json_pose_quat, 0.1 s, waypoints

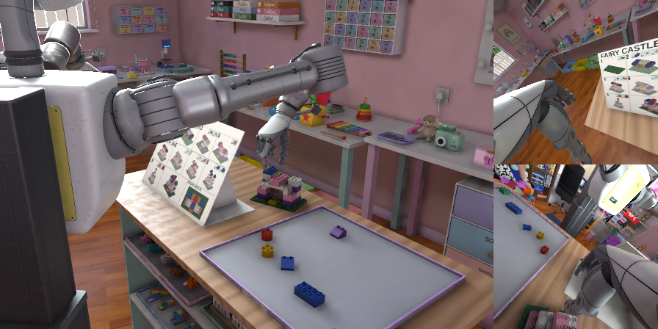R 530 -444 156, 1 -1 -100, -72 69 -1, 34, tips 13 16 134, 16 85 135, 7 47 80, -11 43 71. L 552 106 316, 0 0 -100, -100 0 0, 104, tips 9 10 133, 25 -112 135, 6 -113 135, -11 -113 131. Base. Camera -726 -490 634, 93 10 -36, 10 -99 0
{"right": {"position": [0.530, -0.444, 0.156], "rotation": [0.001, -0.393, 0.920, -0.008], "gripper": 0.034, "thumb": [0.013, 0.016, 0.134], "index": [0.016, 0.085, 0.135], "middle": [0.007, 0.047, 0.080], "ring": [-0.011, 0.043, 0.071]}, "left": {"position": [0.552, 0.106, 0.316], "rotation": [0.001, 0.707, -0.707, -0.001], "gripper": 0.104, "thumb": [0.009, 0.010, 0.133], "index": [0.025, -0.112, 0.135], "middle": [0.006, -0.113, 0.135], "ring": [-0.011, -0.113, 0.131]}, "base": [0.000, 0.000, 0.000]}

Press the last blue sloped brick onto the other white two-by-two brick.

{"right": {"position": [0.410, -0.463, 0.135], "rotation": [0.002, -0.246, 0.969, 0.000], "gripper": 0.035, "middle": [0.007, 0.047, 0.079], "ring": [-0.011, 0.044, 0.070]}, "left": {"position": [0.553, 0.107, 0.315], "rotation": [0.000, 0.707, -0.707, -0.001]}, "base": [0.000, 0.000, 0.001]}
